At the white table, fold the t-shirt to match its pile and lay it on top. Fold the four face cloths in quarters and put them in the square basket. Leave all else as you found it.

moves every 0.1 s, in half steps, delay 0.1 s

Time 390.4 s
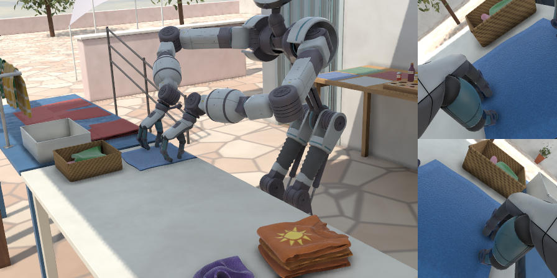C518 R426682812498600499415498447030t521533653i530583655m506583654e444573928 L455681766498600499585502553030t522467653i530417655m506417654e570614708

R539506473t503497501 L540506472t498502501
R539506475499498498500 L541506474i500501499e540490481
R538506478 L541506479
R536508483i500500499 L537506480499498498500t498502500
R534508484 L534506484t498502500
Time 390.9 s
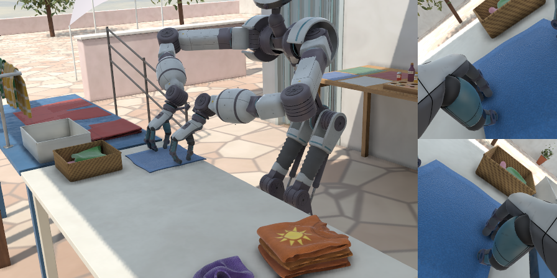C518 R435682806499600499416498446030t522533653i530583655m506583654e443575922 L465681760498600499584502554029t522467654i530418654m506417655e581613703

R531506487 L531508487
R526508489e498502484 L526506489i500499501
R515508494i500500501 L517506493
Rm501500501
hold
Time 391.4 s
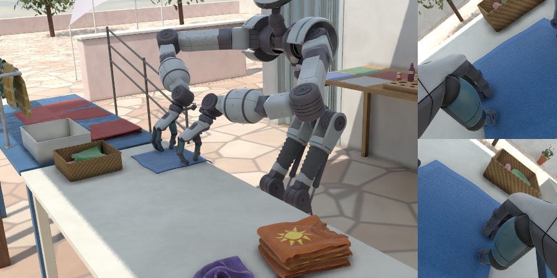C518 R441682803498600499416498446030t522533653i530583655m506583654e443575919 L471681758498600499584502554030t521467653i530417655m506417655e586612702

Rt501497501
hold
R504506500 L502506499t499503500
R508506503 L505506502
R509502505m499501500 L508502503
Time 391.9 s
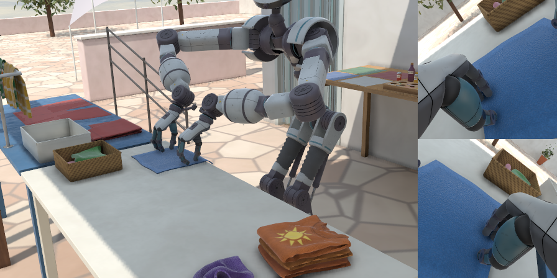C518 R442682803499600499416498446030t522533654i530583655m507583655e443575919 L471681758498600499584502554030t521467653i530417655m506417655e586612702

R507494506499502503500 L508492503500502500500
R504486505m499500499 L505484502499504503500m499500500
R504480505499502503500 L503480503497504503500
R506480504499502503500t499501500 L503480503t501499500m500500499
R506484504499502503500t499502499 L501482502499502503500t501498500m501500500e500486496
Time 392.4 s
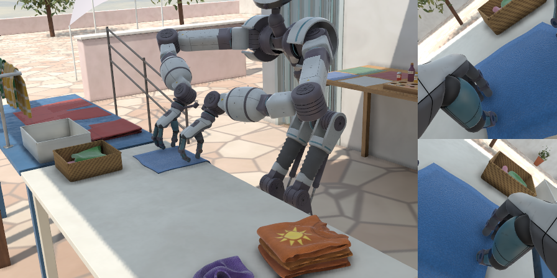C518 R443679805496600498415496447032t522530654i530583655m505583654e443575922 L473677759496600498585504552032t520469653i530417655m505417654e587611701

R503488503 L500488500
hold
L500500500
hold
R502500499
R503498501497500503500t500497500i500503499m500503500e500498500 L503500501499500503500t500503500i500497500m500497500
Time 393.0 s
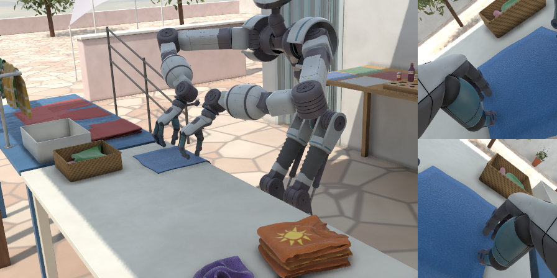C518 R444677805496600498415495448030t522532653i530583655m505583654e443574922 L473675759495600498585505552030t521468653i530417655m506417655e587609700

R506494504495500509500t500494500i500507499m500506500 L508494503495500509500t500506500i500494500m500494500
R512490508492500512500t500493500i500507500m500507500 L514490507490500513500t500507500i500493500m500493500
R518488512490500517500 L515488511490500517500
R521488515487500521500 L519488514489500520500
R523488514486500523500i500501500e505524511 L521488515486500523500
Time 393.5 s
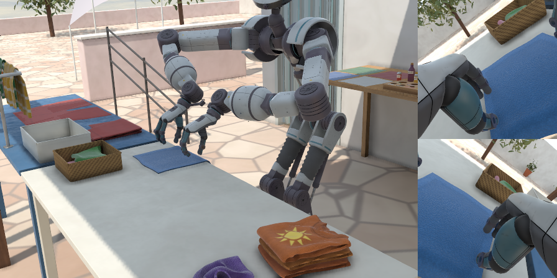C518 R447674807483598489417480449045t522525653i530591655m505591654e444577926 L475672760483598490584520551045t521475653i530409655m506409655e592612700

R526492515484500524500e504526509 L527492517484500524500
R529496518485500526500 L529494518485500526500e521522504
R533500521486502528500 L532500519483500527500e522526506
R534502520484500528500 L533502521481500527500
R538508523482500529500 L536508524484500528500
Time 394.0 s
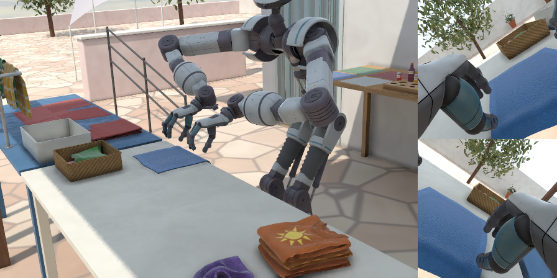C518 R454672811460588475425453454046t522525653i530591655m505591654e445587928 L482670764460588475575548546045t521475653i530409655m506409655e598619702

R540510524482500529500e515578509 L539510527484500528500
R543512525482500529500e522590517 L543512525482500529500
R542516528482500529500e527592519 L544514527482500529500
R545522529484500528500e533594521 L545520529483500527500
R550532531484500528500e542604524 L548532532483500527500e514546524
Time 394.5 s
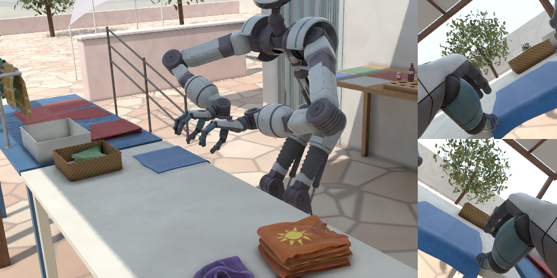C518 R465674818439569462441428464046t522525653i530591655m505591654e451609932 L493672771438569463559572536046t521475653i530409655m506409655e604630706

R544542527483500527500e548602526 L544540527485500526500e512546523
R524546516488500518500e542580522 L524546516488500518500e506536519
R500546500494500511500e533556517 L500546500493500509500e497524514
R479544487e524538510 L479544487497500503500e491512510
R474536485 L473538483e489506505
